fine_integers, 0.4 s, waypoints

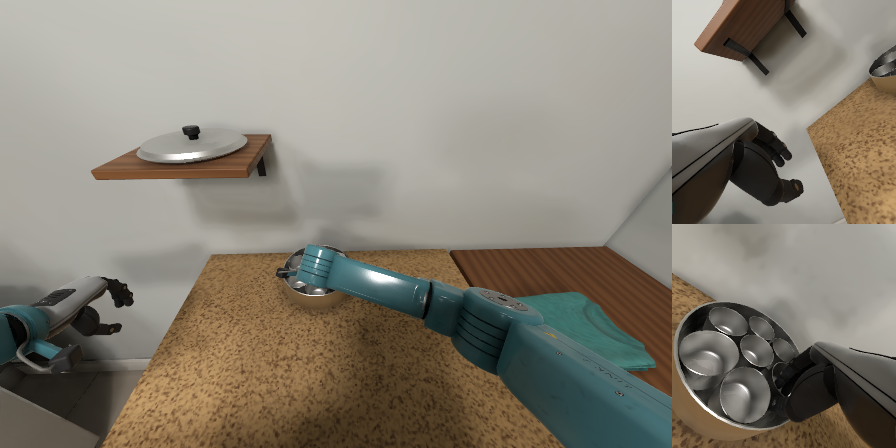R 600 -21 827, 7 -4 -100, 92 -38 8, 13, tips 16 32 125, 21 61 126, 5 60 125. L 459 388 932, 30 4 -95, -95 -12 -30, 31, tips 15 -24 124, 21 -70 126, 4 -70 125. Base. Head -3 35. Camera 178 -4 1324, 81 -4 -58, -5 -100 0
59968,-2148,82704,25549,16999,567,1315,1558,3247,12482,2110,6077,12579,469,6047,12547,45891,38807,93233,-21761,19121,-2966,3076,1496,-2394,12439,2071,-6977,12580,441,-6965,12535,0,0,0,-495,6181

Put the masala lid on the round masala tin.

59987,-2216,85943,25549,16998,577,1329,1574,3231,12483,2108,6086,12578,369,6053,12548,45890,38808,93238,-21761,19121,-2967,3050,1495,-2391,12435,2073,-6897,12579,435,-6883,12534,0,-1,0,-481,6165
